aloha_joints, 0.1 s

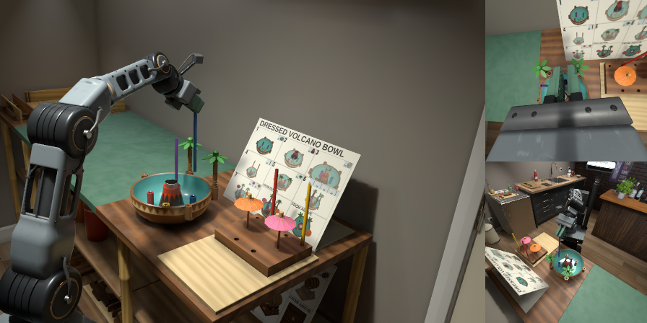R joints -10 13 71 -25 49 -147, 634 44 359, 76 -19 -62, -24 -97 0, 9. Torso joints 406. Base. Camera -345 -635 668, 82 43 -37, 49 -87 6
[-0.182, 0.229, 1.245, -0.445, 0.860, -2.568, 0.09, 0.406, 0.000, 0.000, 0.000]

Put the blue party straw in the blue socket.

[-0.185, 0.213, 1.406, -0.488, 0.728, -2.497, 0.06, 0.406, 0.000, 0.000, -0.001]
